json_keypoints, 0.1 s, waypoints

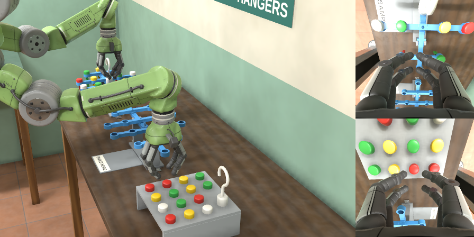R 450 -312 935, -1 0 -100, -100 -1 1, 30, tips 19 -23 147, 18 23 146, -18 23 146, -18 -23 147. L 471 320 1010, -1 0 -100, 100 1 -1, 4, tips 18 10 147, 18 -10 147, -18 -10 147, -18 10 147. Base. Camera 76 -1335 1584, 34 84 -41, 93 -38 0
{"right": {"points": [451.0, -312.5, 1055.4, 475.5, -311.9, 935.3, 425.3, -312.3, 935.5], "thumb": [18.9, -23.2, 146.5], "index": [18.4, 23.0, 146.3], "middle": [-18.4, 23.0, 146.2], "ring": [-18.4, -22.9, 146.6]}, "left": {"points": [471.8, 320.0, 1129.7, 483.3, 319.7, 1009.7, 459.0, 319.5, 1009.8], "thumb": [18.4, 10.3, 146.6], "index": [18.4, -10.1, 146.9], "middle": [-18.4, -10.4, 146.5], "ring": [-18.4, 10.2, 146.7]}, "base": [0.0, 0.0, 0.000]}

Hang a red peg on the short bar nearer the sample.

{"right": {"points": [451.1, -312.8, 1052.2, 476.1, -312.9, 932.1, 425.7, -313.0, 932.2], "thumb": [18.8, -22.6, 146.0], "index": [18.4, 22.5, 146.2], "middle": [-18.4, 22.4, 146.1], "ring": [-18.4, -22.6, 146.5]}, "left": {"points": [470.2, 328.1, 1128.9, 482.4, 328.5, 1008.9, 457.2, 328.0, 1009.0], "thumb": [18.4, 10.6, 146.7], "index": [18.4, -10.6, 147.1], "middle": [-18.4, -11.0, 146.7], "ring": [-18.4, 10.7, 147.0]}, "base": [0.1, 0.0, 0.000]}
